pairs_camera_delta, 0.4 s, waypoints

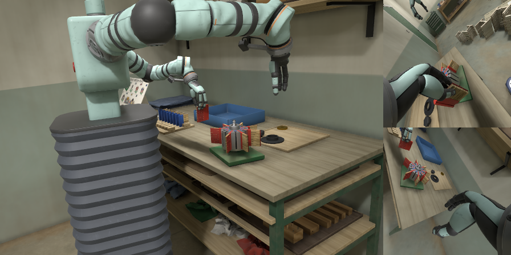R 239 -106 814, 8 96 27, 47 -27 84, 52, tips 13 7 105, 17 72 105, 4 72 105. L 31 -88 1276, 8 96 27, -66 -15 73, 2, tips 13 -31 104, 19 -46 105, 3 -47 105. Base. Camera 1286, -8 -96 -27

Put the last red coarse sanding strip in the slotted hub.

R: position x=+0 y=+0 z=-1 grip=+1 thumb thumb_x=+0 thumb_y=+0 thumb_z=+0 index index_x=+0 index_y=+0 index_z=+0 | L: position x=+50 y=+26 z=-95 rotation rx=+1.3 ry=+20.9 rz=+5.4 grip=-2 thumb thumb_x=+1 thumb_y=-12 thumb_z=-4 index index_x=-1 index_y=+8 index_z=-3 middle middle_x=+0 middle_y=+4 middle_z=-2 | base forward=+0 left=+0 turn_left=+0.0
